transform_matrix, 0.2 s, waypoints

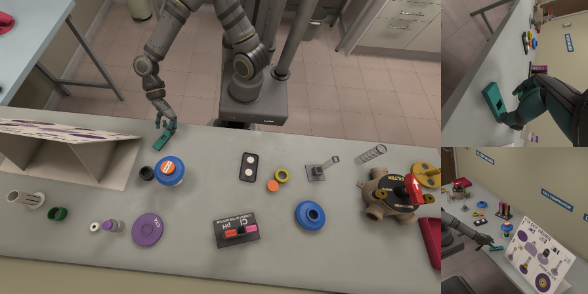R 308 -287 48, 51 -26 -82, 45 89 0, 29, tips 13 11 104, 12 68 106, 5 37 62. Base. Camera 645 -67 680, -42 -2 -91, -10 99 3
matrix: -0.729 0.453 0.513 0.308 0.369 0.892 -0.262 -0.287 -0.576 -0.002 -0.818 0.048; gripper: 0.029; thumb: 0.013 0.011 0.104; index: 0.012 0.068 0.106; middle: 0.005 0.037 0.062
base: 0.000 0.000 0.000

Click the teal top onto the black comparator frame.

matrix: -0.732 0.446 0.515 0.316 0.366 0.895 -0.255 -0.290 -0.574 0.002 -0.819 0.025; thumb: 0.013 0.010 0.104; middle: 0.006 0.037 0.063
